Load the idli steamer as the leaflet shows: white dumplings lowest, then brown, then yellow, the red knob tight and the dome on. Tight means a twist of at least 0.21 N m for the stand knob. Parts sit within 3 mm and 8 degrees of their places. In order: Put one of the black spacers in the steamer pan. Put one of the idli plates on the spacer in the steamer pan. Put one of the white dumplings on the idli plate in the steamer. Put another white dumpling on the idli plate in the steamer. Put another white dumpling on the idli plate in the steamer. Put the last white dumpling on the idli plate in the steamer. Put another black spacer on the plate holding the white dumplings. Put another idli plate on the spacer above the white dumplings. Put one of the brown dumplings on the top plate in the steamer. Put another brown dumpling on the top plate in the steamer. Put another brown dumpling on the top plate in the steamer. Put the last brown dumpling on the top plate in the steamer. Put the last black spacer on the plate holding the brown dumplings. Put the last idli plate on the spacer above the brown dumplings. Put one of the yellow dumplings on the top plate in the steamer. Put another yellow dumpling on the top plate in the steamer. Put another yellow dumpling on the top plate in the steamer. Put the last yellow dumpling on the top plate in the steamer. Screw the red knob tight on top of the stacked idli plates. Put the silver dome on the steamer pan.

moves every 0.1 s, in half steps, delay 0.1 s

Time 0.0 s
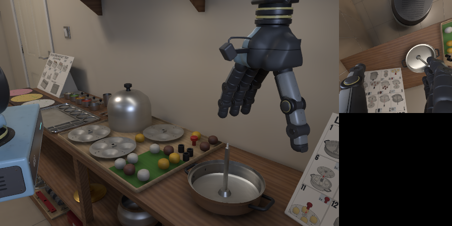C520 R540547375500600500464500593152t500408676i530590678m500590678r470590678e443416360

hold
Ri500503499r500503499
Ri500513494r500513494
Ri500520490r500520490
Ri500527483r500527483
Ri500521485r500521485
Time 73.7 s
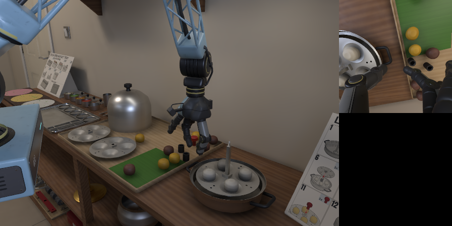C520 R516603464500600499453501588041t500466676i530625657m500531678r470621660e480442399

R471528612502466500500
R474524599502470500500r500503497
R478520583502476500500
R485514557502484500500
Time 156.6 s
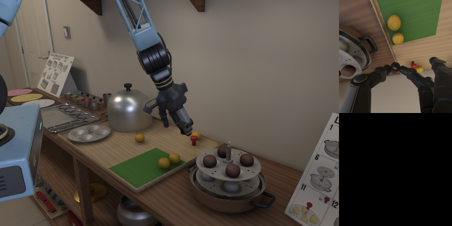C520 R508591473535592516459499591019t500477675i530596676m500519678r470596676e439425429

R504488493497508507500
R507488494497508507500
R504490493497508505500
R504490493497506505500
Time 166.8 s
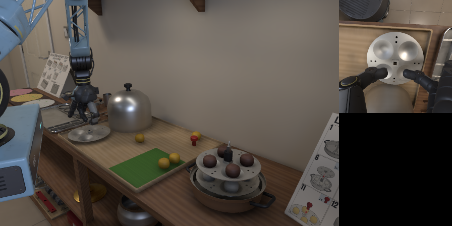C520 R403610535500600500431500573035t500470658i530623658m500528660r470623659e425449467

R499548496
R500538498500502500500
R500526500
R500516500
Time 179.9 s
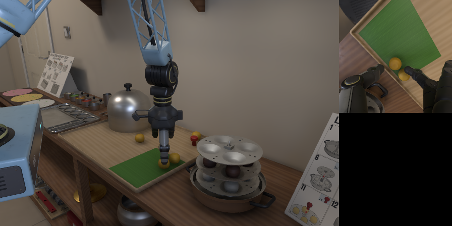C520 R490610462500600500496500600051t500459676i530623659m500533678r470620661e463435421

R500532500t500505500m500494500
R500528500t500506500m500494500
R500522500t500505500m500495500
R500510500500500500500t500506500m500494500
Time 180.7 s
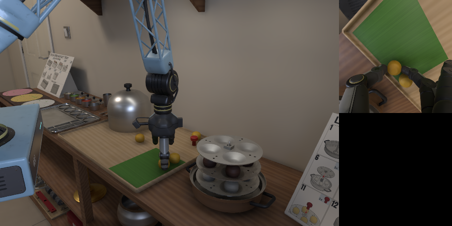C520 R490616462500600500496500600034t500467676i530622660m500524679r470619662e466440425

R500478500t500506498i500494505m500492497r500496503
R505452497t500506499i500496503r500496503
R514424490
R531404482i500498501r500495504
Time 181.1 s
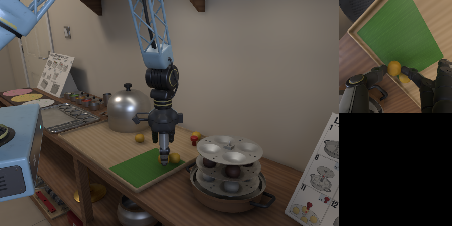C520 R491608461500600500496500600031t500468676i530613667m500523678r470614666e462434419

R544398475i500497502
R557404470i500495503r500497502
R568410466i500495503r500500499
R575418462i500495503r500500499
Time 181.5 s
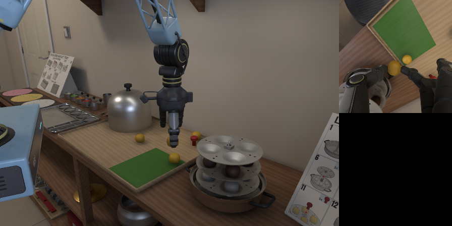C520 R499590457501600500496500600030t500469676i530609669m500522678r470609669e458427408

R581424458i500495503m500493498r500497502
R584434456r500493504
R589444452
R595458449
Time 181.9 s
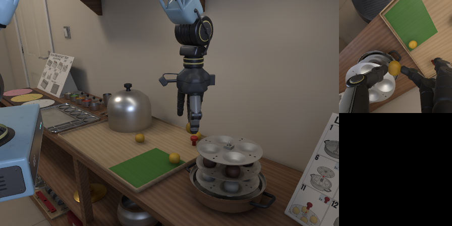C520 R518574447500600500496500600030t500469676i530604672m500522678r470604672e456423394

R598472446i500498501r500496502
R603488447
R603504447
R595514449
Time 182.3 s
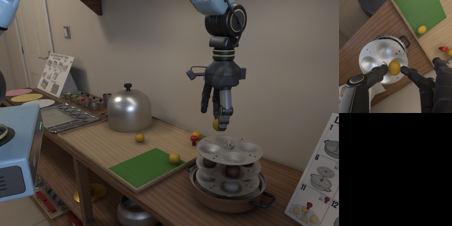C520 R535571438500600500496500600030t500469676i530602673m500522678r470600674e461425390

R580520456
R560516467
R539512481
R522506489
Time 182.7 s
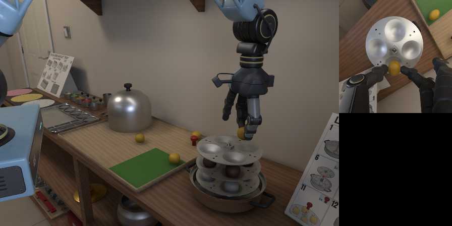C520 R551574429499600500496500600029t500469676i530602673m500522677r470600674e472432386

hold
R502500500
hold
hold
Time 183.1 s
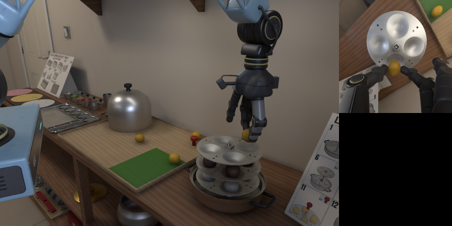C520 R552575429500600500496500600029t500469676i530602673m500522677r470600674e473433386

R500510502
R499522504
R499532504
R499534504
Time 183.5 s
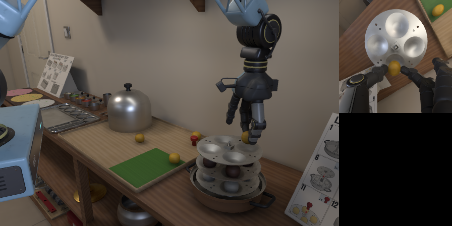C520 R552579430500600500496500600029t500469676i530602673m500522677r470600674e475434387

R500528500
R500518500
R500508500
hold
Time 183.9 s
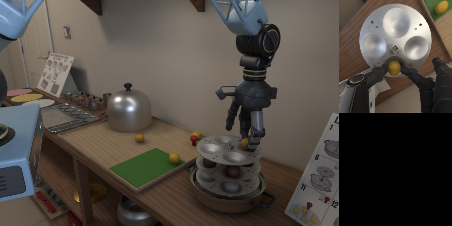C520 R552583430500600500496500600029t500469676i530602673m500522677r470600674e477436387

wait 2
Rt500502499m500497499
R500498500t500501500m500499500
Rt500499500m500501500
Rt500499500
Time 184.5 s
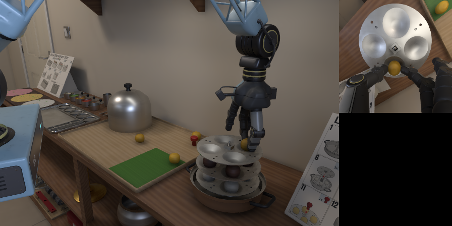C520 R552583430500600500496500600031t500469676i530602673m500523678r470600674e477436387

Rt500499500m500501500
R500496500t500498500m500501500
R500484500t500495500i500503498m500506500r500503498
R496468501t500492500i500512492m500511500r500513492
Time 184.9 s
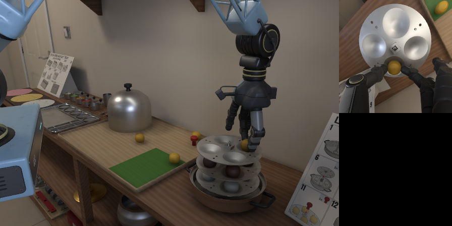C520 R552582430500600500496500600034t500467676i530602673m500524678r470600674e477436387

R482450512t500492500i500516489m500512500r500518489
R465442527500502500500t500495500i500515489r500517488
R441464547500504502500t500498500i500511492r500511491
R424494559500506502500t500501500i500507494m500502500r500507494
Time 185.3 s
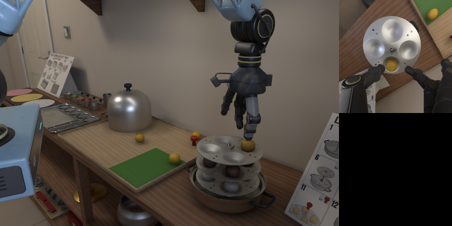C520 R546572435500600500497500600054t500460676i530621660m500537678r470620661e469430388

R415516567498506500500t500501500
R413518568498506500500i500501499
R413522568500506500500i500505496
R415528565500506500500i500505496
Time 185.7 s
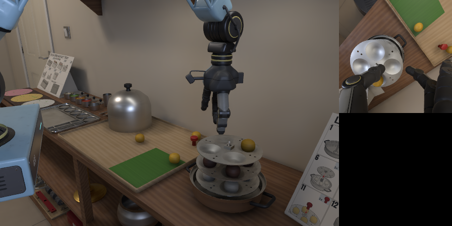C520 R529576448500600500502500600054t500460676i530622659m500537678r470624657e463427396

R418538562500506502500
R422548561500506502500
R429562556
R434572551502504500500
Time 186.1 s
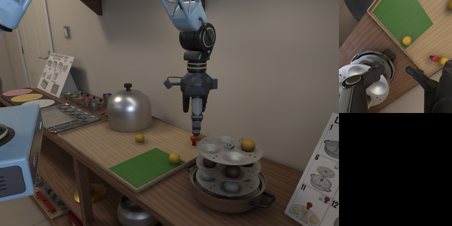C520 R515583459500600499506501600054t500460676i530623658m500537678r470624657e461427403

R443582544
R449586539500504500500i500502498
R460580532
R469568524
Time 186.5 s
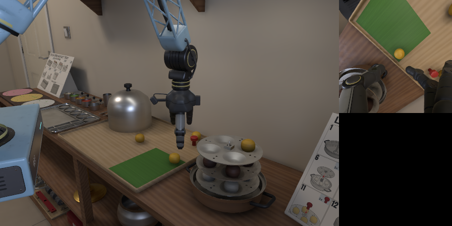C520 R504600468499600499508501600054t500460676i530623658m500537678r470624657e464434415

R479546515502500500500
R485530508
R495512503
hold
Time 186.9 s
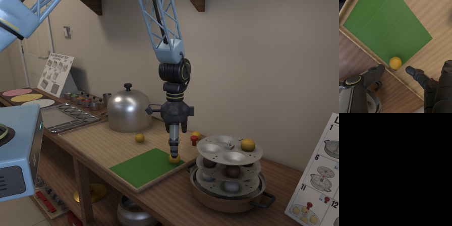C520 R499609471499600500508500600054t500460676i530623659m500537678r470624657e467439423

hold
R500500500
hold
R500506500t500504500i500502498m500497500
R500514500t500505500m500495500
R500524500t500505500
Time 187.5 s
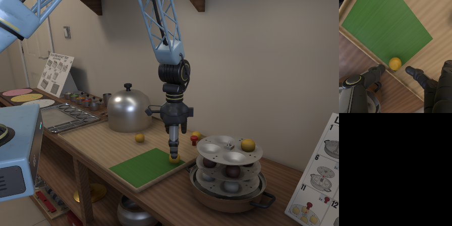C520 R499610471499600500508500600049t500463676i530622659m500535678r470624657e467440424

R500530500t500505500m500495500
R500528500t500505500m500495500
R500522498t500505500m500495500
R500512498500500498500t500505500m500495500
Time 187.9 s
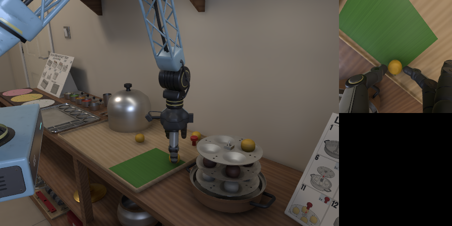C520 R499615471499600500509500600039t500468676i530622659m500530678r470624657e469443426

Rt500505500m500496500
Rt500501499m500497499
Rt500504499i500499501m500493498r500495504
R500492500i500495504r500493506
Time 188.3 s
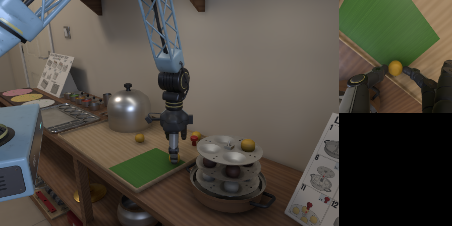C520 R499616471500600500509500600035t500470676i530622660m500528678r470624657e469444428

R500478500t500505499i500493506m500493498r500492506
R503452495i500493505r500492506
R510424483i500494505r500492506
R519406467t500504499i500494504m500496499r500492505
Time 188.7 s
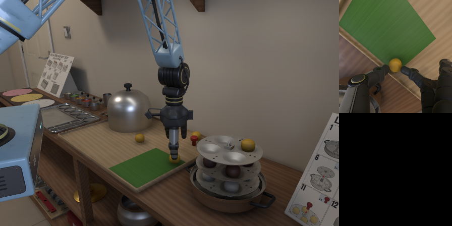C520 R500610470500600500508500600026t500473675i530614666m500522676r470614665e467441425

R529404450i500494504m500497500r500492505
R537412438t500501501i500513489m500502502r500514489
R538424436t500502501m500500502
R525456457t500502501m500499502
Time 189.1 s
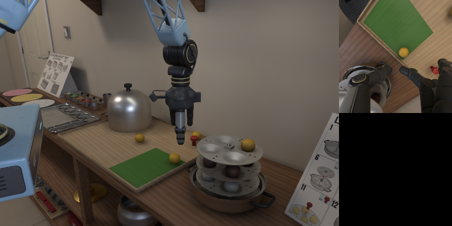C520 R507590458501600500508500600022t500476675i530620661m500521677r470620661e460428407

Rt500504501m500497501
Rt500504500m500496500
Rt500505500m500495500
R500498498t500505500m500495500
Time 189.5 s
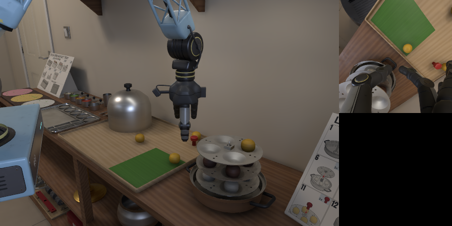C520 R508588457500600500508500600015t500480676i530624657m500518678r470624657e459427405

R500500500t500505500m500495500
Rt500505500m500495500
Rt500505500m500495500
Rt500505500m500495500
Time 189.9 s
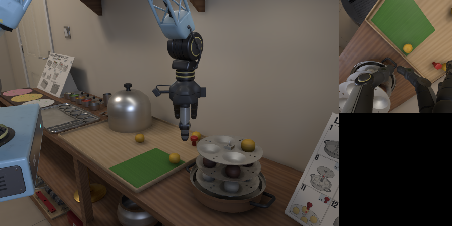C520 R508588457500600500508500600003t500485676i530625657m500512678r470624657e459427405

R499504502t500496500m500505500
R494512508t500491500m500510500
R488528519t500488500m500513500
R481544531t500487500m500512500
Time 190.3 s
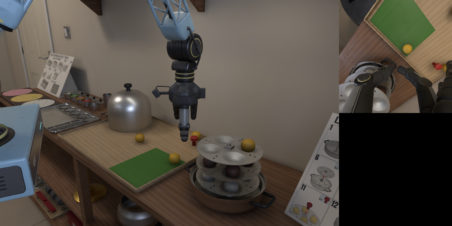C520 R507590457500600500509500600011t500482676i530625657m500516678r470624657e460427406

R477558540t500487500m500512500
R473564543t500488500m500512500
R477560540t500488500m500512500
R479552534t500491500
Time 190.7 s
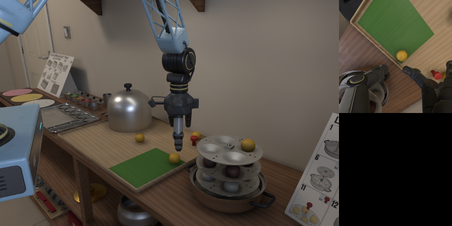C520 R503601465500600499509501600040t500468676i530625657m500531678r470624657e464433415

R484540526
R488526517
R494514510
hold
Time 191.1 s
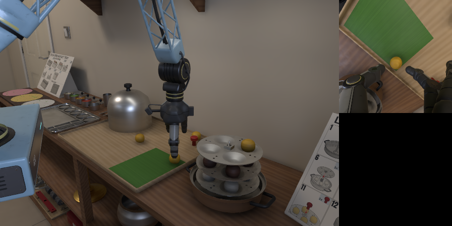C520 R500609470500600499509501600054t500461676i530625657m500537678r470624657e466439423

hold
R500500500
hold
Rt500502500m500498500
R500508500t500505500m500495500
R500520498t500505500m500495500
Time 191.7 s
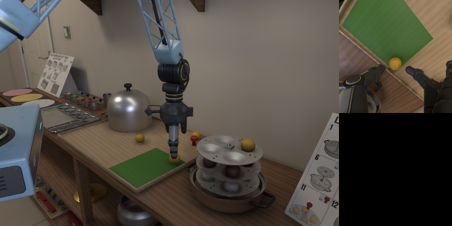C520 R499609471500600500509500600052t500461676i530625657m500537678r470624657e466440424

R500530498t500505500m500494500
R502532500t500506500m500494500
R502524500t500506500m500494500
R500516500t500506500m500494500
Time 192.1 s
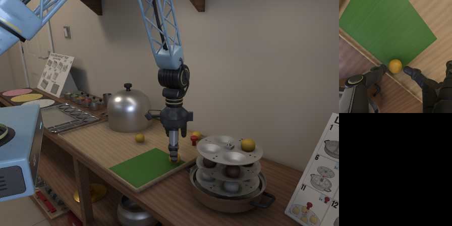C520 R499615470500600500509500600039t500467676i530625657m500529678r470624657e469443427

R500506500502500500500t500506500m500494500
Rt500501499m500498499
Rt500504499i500496503m500494498r500497503
Rt500505498i500493506m500492497r500493506
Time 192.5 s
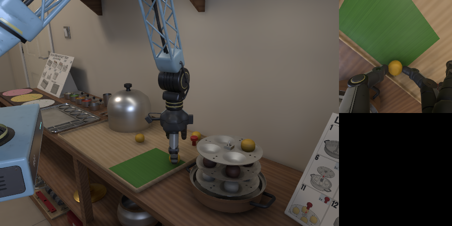C520 R499616470500600500509500600033t500471676i530625657m500527679r470624657e470444427

Ri500492506r500493506
Ri500492506r500492506
Ri500492506r500492506
R500498500i500493505r500492506
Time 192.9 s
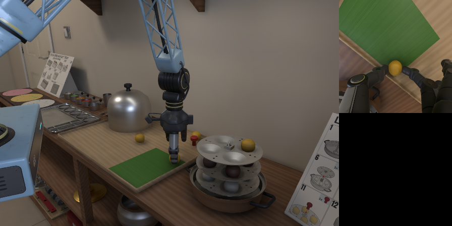C520 R499616470500600500509500600031t500471675i530615664m500526678r470615664e470444427

R500486500i500492505r500492505
R501466498i500492505r500493504
R505436488i500493504r500495503
R512414474i500494504r500495503
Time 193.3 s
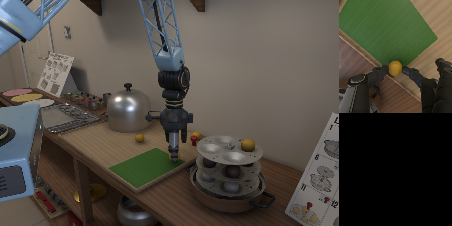C520 R500613470500600500509500600030t500471675i530607670m500525677r470606670e468442425

R523404460
R534406443
R540414433
R544420426
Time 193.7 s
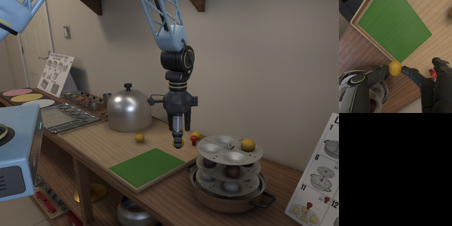C520 R504596463501600501508499600030t500472675i530601673m500525677r470602673e462431412

R546426423
R549430419
R550440416
R552450414
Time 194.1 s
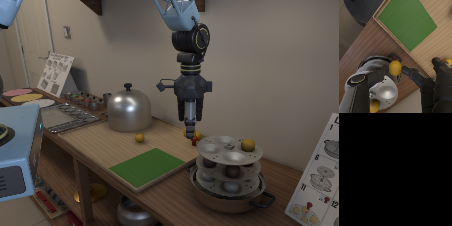C520 R514579446501600501508499600030t500472675i530601674m500524677r470602673e455422394

R549472419
R541492431
R527506450
R518508471
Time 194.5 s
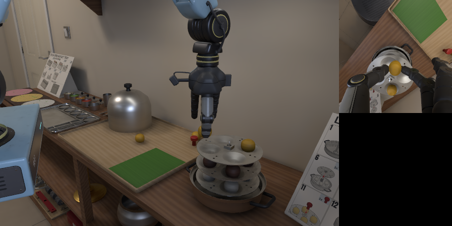C520 R522574432500600501508499600029t500472675i530601674m500524677r470602673e455421388

R509504486
R503502495
hold
hold
